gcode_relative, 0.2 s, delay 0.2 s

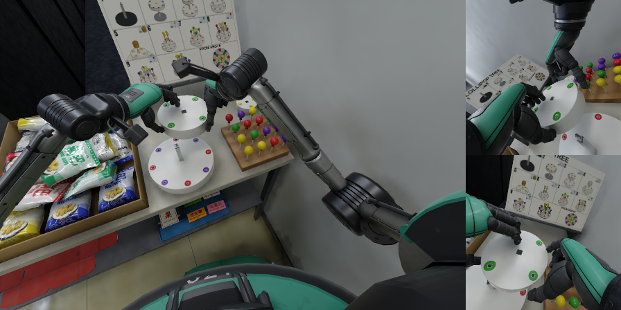R 509 -35 158, 3 30 -95, 100 -6 1, 59, tips 15 -4 124, 15 97 126, 6 44 75, -10 40 66, -22 39 60. L 507 68 170, 33 -24 -91, -72 57 -40, 64, tips 15 -8 124, 21 -86 125, 4 -86 125, -12 -87 121, -27 -89 109. Base. Camera 110 -16 524, 56 -13 -82, -21 -98 2

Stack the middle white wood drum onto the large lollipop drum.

T1 G91 G1 X-15.5 Y10.5 Z-6.2 A0.0 B0.0 C0.0 S44.1
T2 G91 G1 X-16.7 Y10.3 Z-6.4 A0.0 B0.0 C0.0 S49.2
